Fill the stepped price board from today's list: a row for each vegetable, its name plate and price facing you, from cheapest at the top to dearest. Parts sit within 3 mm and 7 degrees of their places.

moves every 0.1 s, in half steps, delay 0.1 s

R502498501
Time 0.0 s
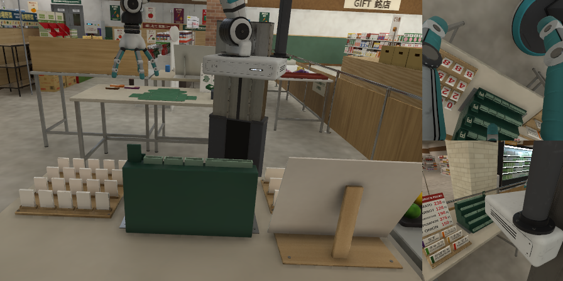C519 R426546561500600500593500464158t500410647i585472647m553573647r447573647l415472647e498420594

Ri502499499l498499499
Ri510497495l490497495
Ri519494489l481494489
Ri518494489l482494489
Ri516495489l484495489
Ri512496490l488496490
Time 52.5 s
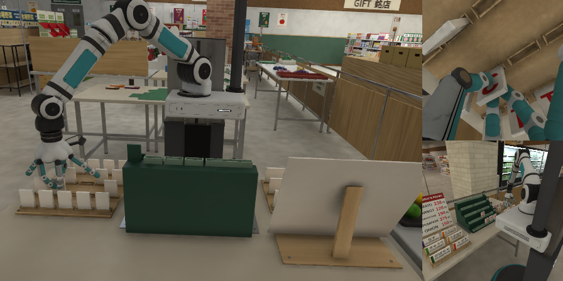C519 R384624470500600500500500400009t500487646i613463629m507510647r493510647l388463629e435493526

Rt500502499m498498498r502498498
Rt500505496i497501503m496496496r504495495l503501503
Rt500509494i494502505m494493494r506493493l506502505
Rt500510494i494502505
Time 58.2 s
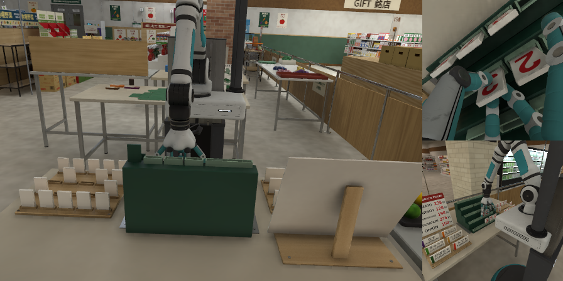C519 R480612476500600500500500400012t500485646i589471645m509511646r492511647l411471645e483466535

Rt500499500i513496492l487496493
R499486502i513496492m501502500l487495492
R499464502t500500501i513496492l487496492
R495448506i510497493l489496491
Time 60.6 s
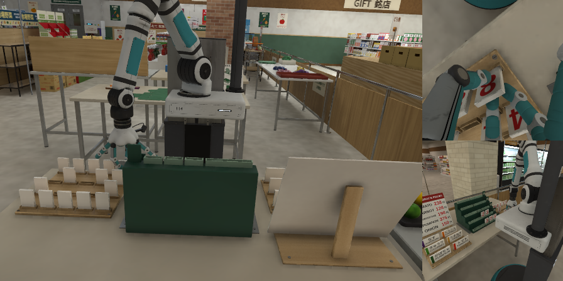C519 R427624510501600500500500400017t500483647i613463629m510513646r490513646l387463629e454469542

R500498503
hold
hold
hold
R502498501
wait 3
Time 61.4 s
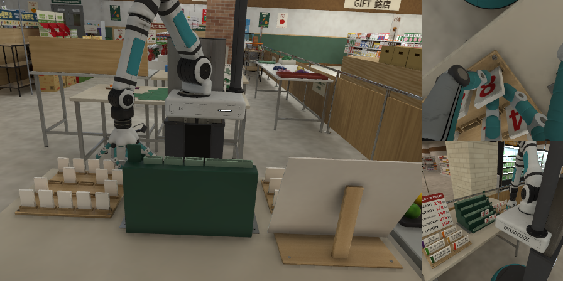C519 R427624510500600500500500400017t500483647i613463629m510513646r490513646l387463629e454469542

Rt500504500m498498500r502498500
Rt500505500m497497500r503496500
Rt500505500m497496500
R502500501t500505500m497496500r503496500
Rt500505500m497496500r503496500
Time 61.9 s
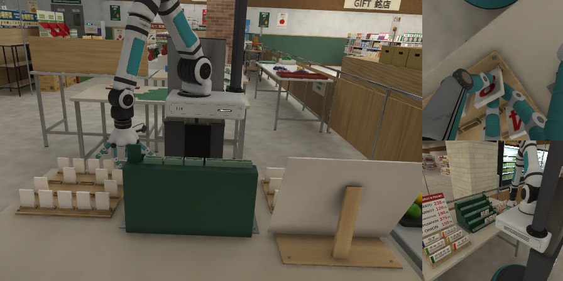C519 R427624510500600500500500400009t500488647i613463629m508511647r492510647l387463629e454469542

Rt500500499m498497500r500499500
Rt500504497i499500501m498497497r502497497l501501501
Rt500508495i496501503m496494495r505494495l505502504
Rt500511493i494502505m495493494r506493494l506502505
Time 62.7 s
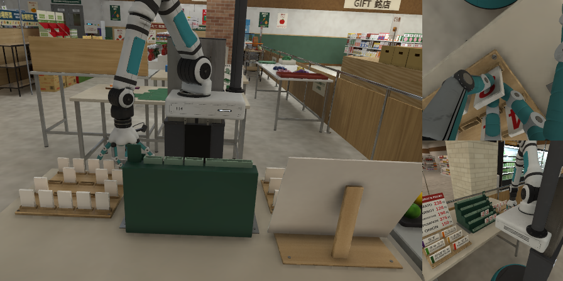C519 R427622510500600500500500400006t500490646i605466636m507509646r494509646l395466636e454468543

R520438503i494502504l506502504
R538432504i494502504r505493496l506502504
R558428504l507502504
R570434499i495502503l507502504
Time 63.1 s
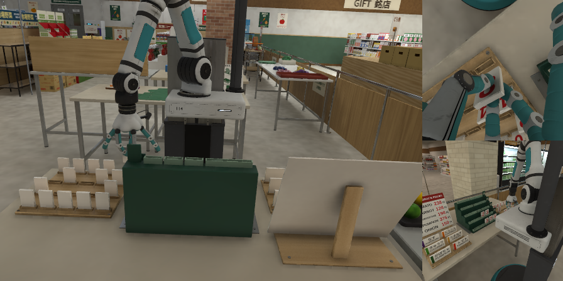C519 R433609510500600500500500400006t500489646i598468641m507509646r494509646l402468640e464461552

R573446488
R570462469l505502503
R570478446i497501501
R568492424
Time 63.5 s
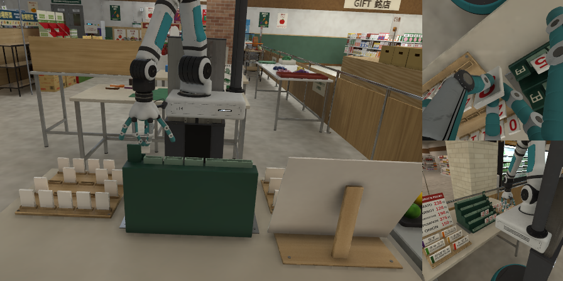C519 R448599506499600500500500400006t500489646i594469643m507509646r494509646l409470644e476456562

R563506410i497501501r505493495
R556514409i497501501l501500500
R550516414
R541514425
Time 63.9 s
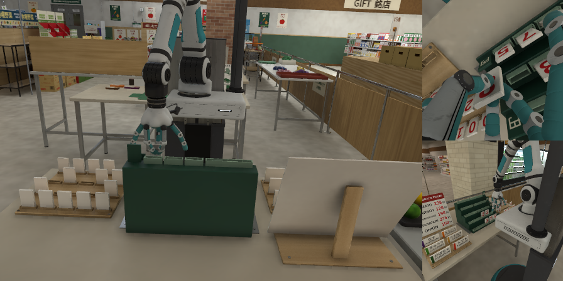C519 R461600488500600501500501400006t500489646i590471644m507509646r494509646l411471645e478459552

R533510442
R522512462
R509518482
R502516494
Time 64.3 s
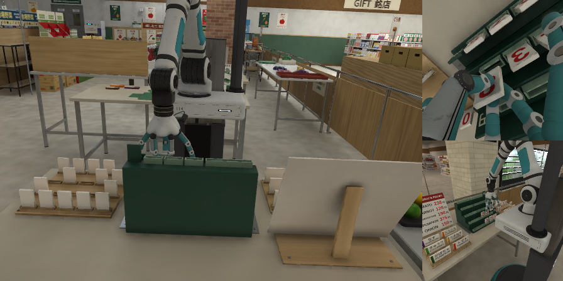C519 R468603476500600501500501400006t500489646i590471645m507509646r494509646l411471645e479462542

hold
R499500502
hold
hold
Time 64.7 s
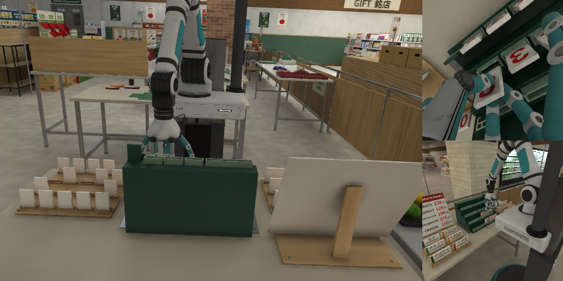C519 R468604476500600500500500400006t500489646i590471645m507509646r494509646l411471645e479464540

hold
R499508502
R498516503
R498524503
R499528502
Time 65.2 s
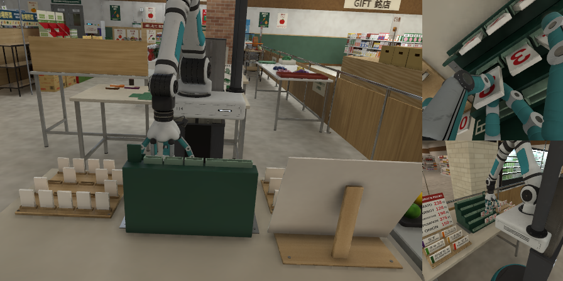C519 R468606476500600500500500400006t500489646i590471645m507509646r494509646l411471645e478464539

R499526502
R499518502
R498508503
hold
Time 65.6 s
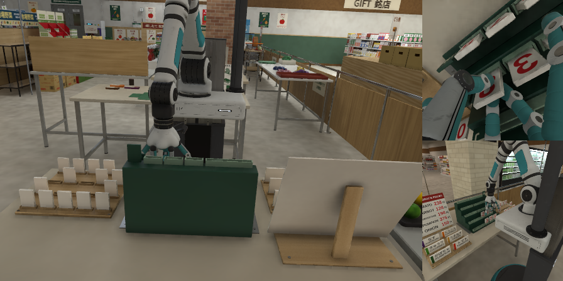C519 R468612476500600500500500400006t500489646i590471645m507509646r494509646l411471645e478467535

hold
R499500502
hold
hold
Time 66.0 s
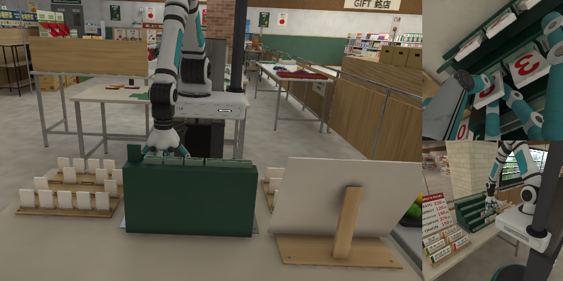C519 R468612476500600500500500400005t500489646i590471645m507509646r494509646l411471645e477467534

Rt500505498m497497498r502496498
Rt500501500m500499500r501500500
Rt500499500m500501500r500501500
Rm501501500r500501500
Rt500499499r499501499
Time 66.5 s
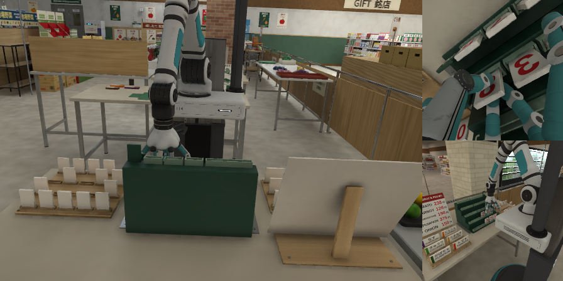C519 R468612476500600500500500400008t500488647i590471645m508510647r493510647l411471645e477467534

Rt500499499m501501499
Rt500496500m502502500r497503500
Rt500496500
Ri505498497m501502500l494498497
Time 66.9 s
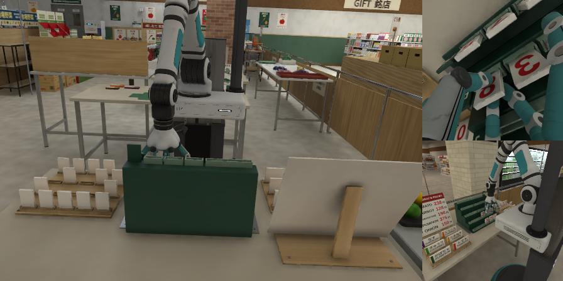C519 R468612476500600500500500400012t500485646i590471645m509511646r492511646l411471645e477467534

Ri514495492m501502500l487496493
R499486502i516495491l487496492
R499464502i513496492l487496491
R494446501i511497492l488496491
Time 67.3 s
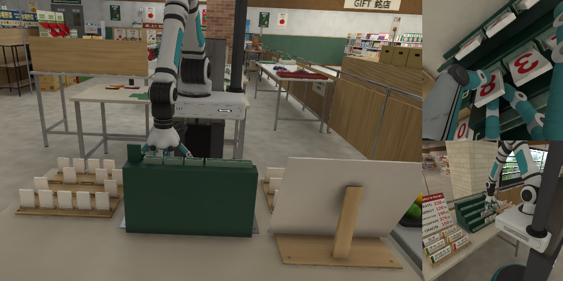C519 R468611476500600500500500400017t500483646i603466637m510513646r490513647l400467639e478466535

R486438499i508498494
R465440496i506498495l493498494
R439446493
R417458489
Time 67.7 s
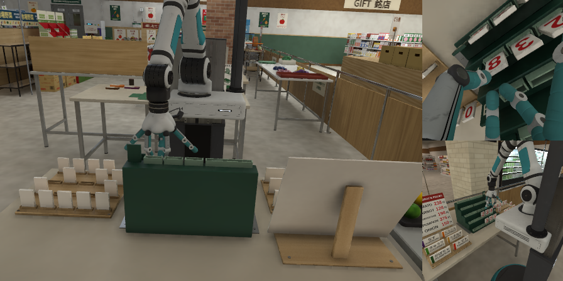C519 R463598475500600500500500400017t500483646i611464631m510513646r490513647l389464631e478462543

R403468485
R395482481
R392494476
R397506470
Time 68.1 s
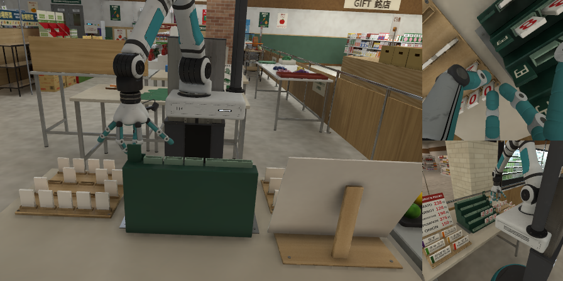C519 R442592471501600500500500400017t500483646i612464630m510513646r490513647l388464629e471463543

R400516465
R404526460
R408534458
R413542455
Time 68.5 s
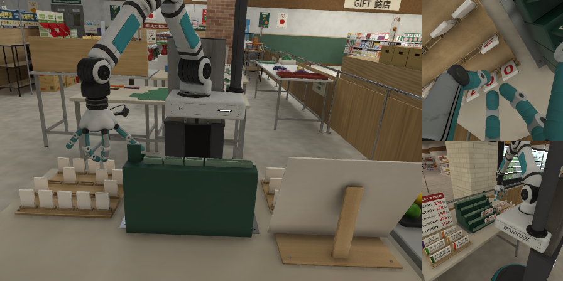C519 R420597463501600501500501400017t500483646i612464630m510513646r490513647l388464629e461471534

R416548454
R424556458
R434560464
R454564474
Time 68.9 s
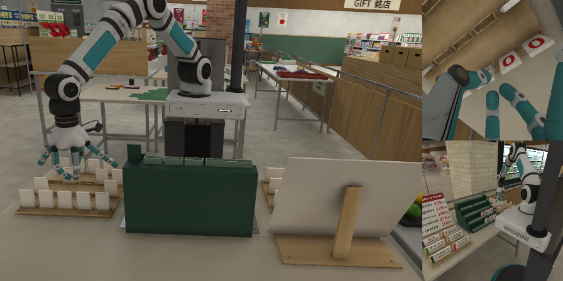C519 R403608453501600501500501400017t500483646i612464630m510513646r490513647l388464629e449484523

R476564486
R492556494
R498546499
R502530501
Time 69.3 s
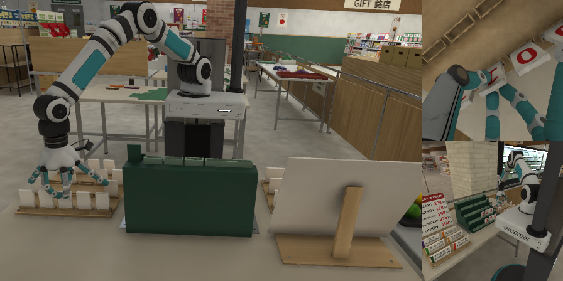C519 R397621450501600501500501400017t500483646i612464630m510513646r490513647l388464629e443496517

R502512501
hold
hold
hold
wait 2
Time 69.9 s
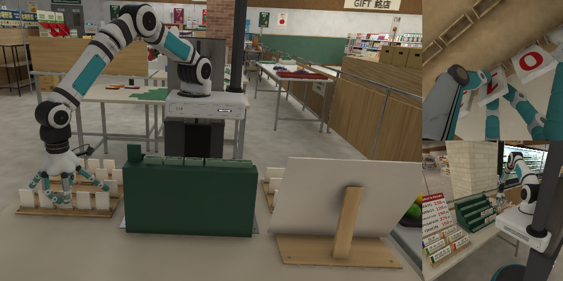C519 R397624450500600500500500400017t500483646i612464630m510513646r490513647l388464629e442498516

R503496502
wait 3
Rt500503500m498498500r502497500
Rt500504500m497497500r503496500
Rt500504500m497497500
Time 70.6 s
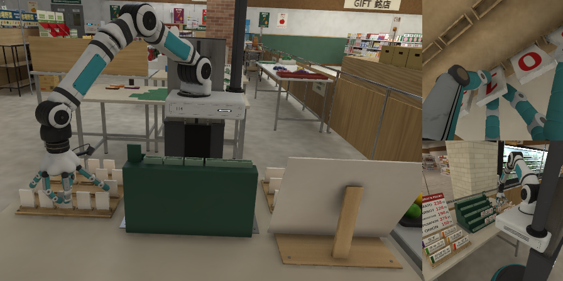C519 R398624450500600500500500400015t500485646i612464630m510513646r491512647l388464629e442498516

Rt500504500m497496500r503496500
Rt500504500m497496500r503496500
Rt500503500m497496500r502497500
Rt500501499m499499499
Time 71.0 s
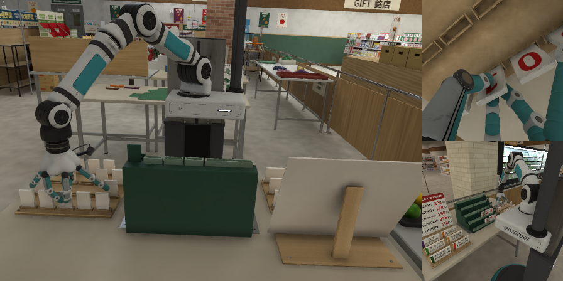C519 R398624450500600500500500400008t500488647i612464630m507510647r493509648l388464629e442498516

Rt500504497m497496497r504496496l501500501
Rt500508495i497501503m496494495r506493494l504501504
Rt500511494i493502506m494492495r506492494l506502505
R500486503i492502506l506502505
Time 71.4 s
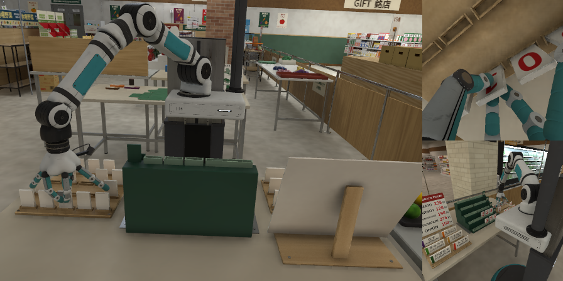C519 R398624450500600500500500400006t500488646i611464631m507509646r494508647l389464631e442498516

R502466501i493502506l506502505
R503440502t500509495i494502505l506502505
R509416505i494502504m495493495l506502504
R520404510l506502504
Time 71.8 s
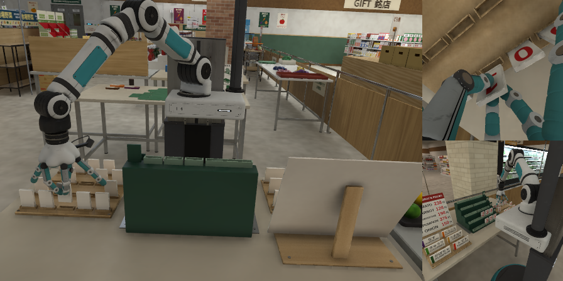C519 R398615450500600500500500400005t500489646i603466637m507509647r494508647l396466637e444494518

R534404519l506502504
R552416528i495502503r506493495l507502504
R568428536i493502504l507502504
R582444541l506502503
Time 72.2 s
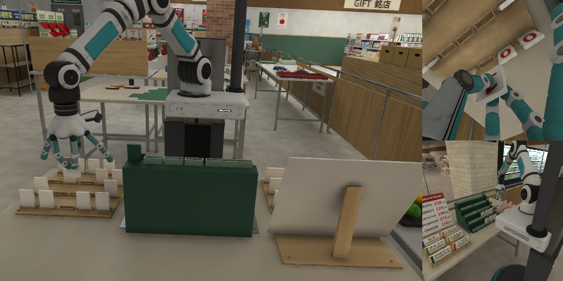C519 R407596454500600500500500400005t500489646i597468641m507508647r494508647l404469642e451481526

R591460546l506502503
R595474547i497501501
R598482544
R602486539i498501501
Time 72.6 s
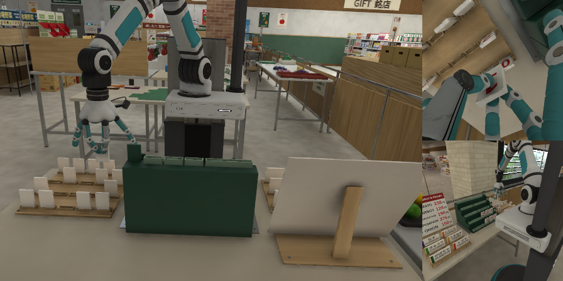C519 R426589464500600500500500400005t500489646i591470644m507508647r494508647l410471645e463468537

R604488533
R605492524
R606496514
R606498504
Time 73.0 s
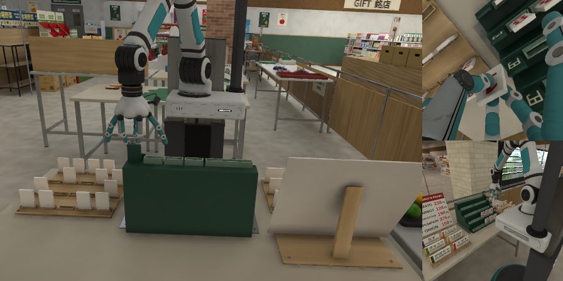C519 R449587470499600500500500400005t500489646i590471645m507508647r494508647l411471645e473462545

R608500496
R607504487
R604508480
R597508477
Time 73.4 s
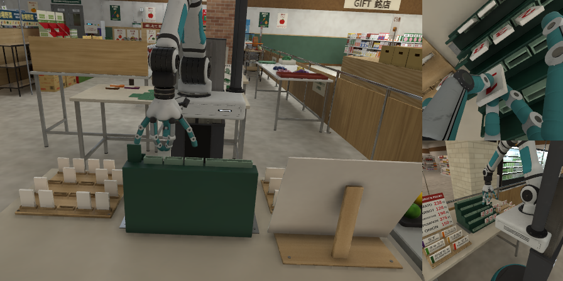C519 R472588468499600500500500400005t500489646i590471645m507508647r494508647l411471645e481460547

R587506480
R574506484
R557506489
R537508491
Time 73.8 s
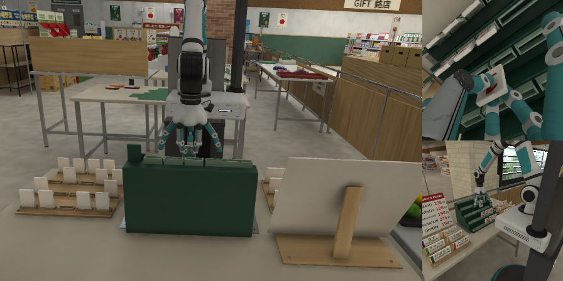C519 R490590464499600500500500400005t500489646i590471645m507508647r494508647l411471645e486462543

R518514496
R504516501
hold
hold
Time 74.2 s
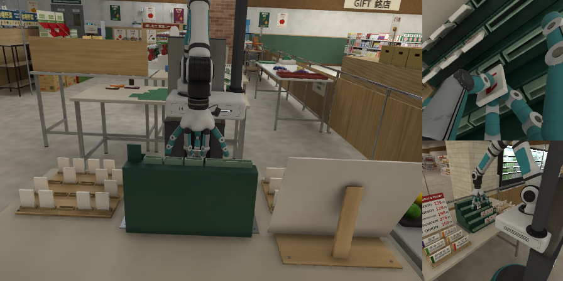C519 R494593463500600500500500400005t500489646i590471645m507508647r494508647l411471645e488463540

hold
hold
R496498502
R494500501
hold
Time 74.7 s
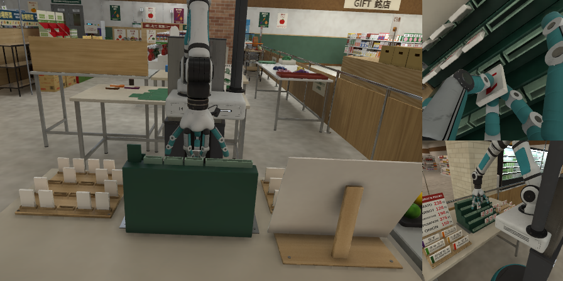C519 R494592463500600500500500400005t500489646i590471645m507508647r494508647l411471645e488463540

R496498502
hold
hold
R499506502
R499516502
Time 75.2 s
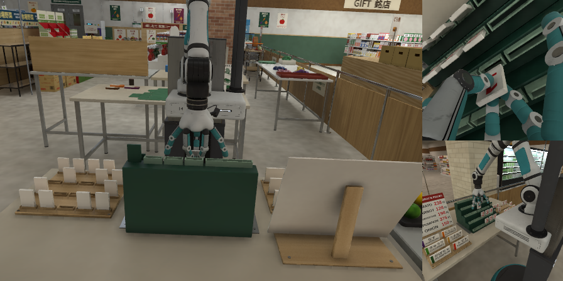C519 R494593463500600500500500400005t500489646i590471645m507508647r494508647l411471645e488463540

R499524502
R499526502
R499524502
R498518503
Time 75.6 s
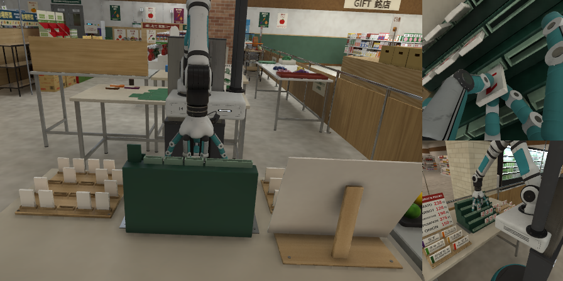C519 R494598463500600500500500400005t500489646i590471645m507508647r494508647l411471645e488465537

R498508503
hold
hold
R499498502t500507496i499500500m496494496r504495497
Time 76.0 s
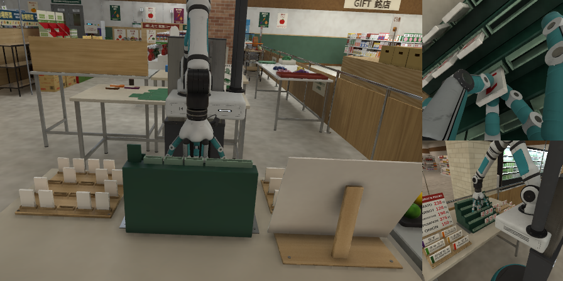C519 R494600463500600500500500400005t500489646i590471645m507508647r494508647l411471645e488466535

Rt500502499i499500500m499498499r501498499
Rt500499500i501500500m500501500r500501500
Ri501500500
Rt500499500m501501500r499501500
hold
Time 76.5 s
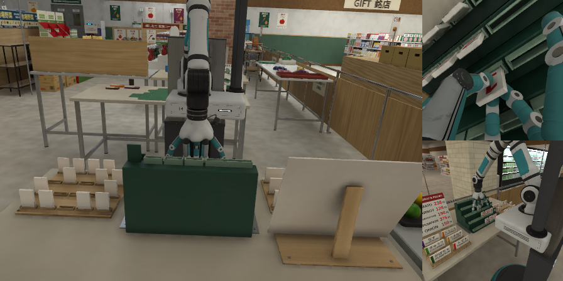C519 R494600463500600500500500400008t500487647i590471645m507510647r493510647l411471645e488466535

Rt500497500m502502500r498502500
Rt500495499m502503499r498503499
Rt500497500
Ri511496494r498503500l489496494
R499496502i513496492l487496492
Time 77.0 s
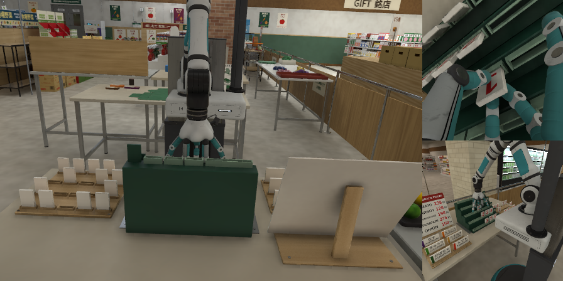C519 R494600463500600500500500400016t500483646i590471645m509512646r491512646l411471645e488466535

R499476502i513496492l484495490
R498456503i510497493m500501501l487496491
R489446507i510497492l490497493
R477448510l493498494
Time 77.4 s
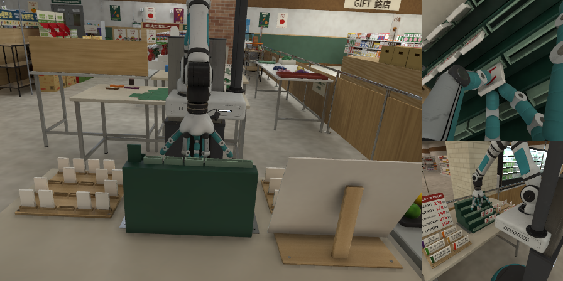C519 R494594463500600500500500400017t500483647i606466636m510513646r490514647l393465634e488464538

R456456517l496499496
R436468523i504499496l498499498
R415480530l498499498
R403492536
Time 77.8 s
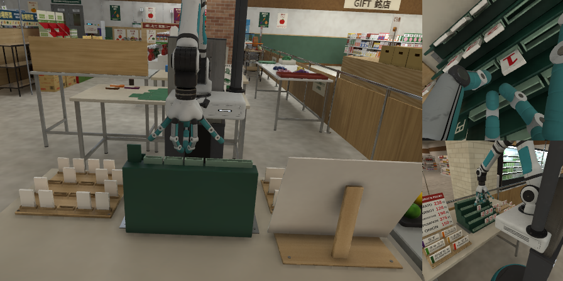C519 R483586467500600500500500400018t500483647i609465633m510514647r490514647l390464632e485461546

R396500538i502499498l497499497
R396506538
R398510539
R399514541i504499496l497499497
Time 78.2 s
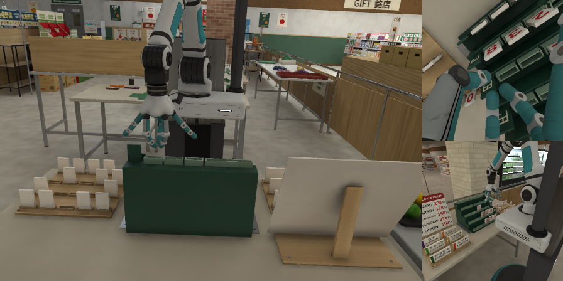C519 R461587474501600500500500400018t500483647i609465633m510514647r490514647l389464631e479459551

R399516541
R401518542
R403518543i502499498
R404520544
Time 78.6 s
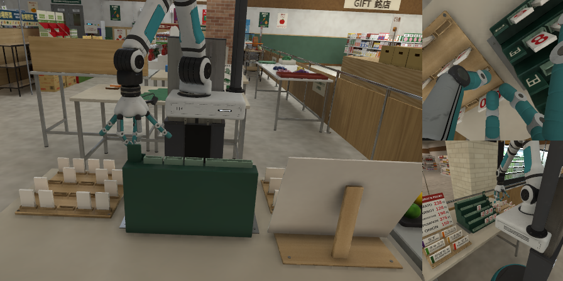C519 R440590483501600500500500400018t500483647i609465632m510514647r490514647l389464631e473460551

R404522544
R404524544i504499496
R405524547
R406526548
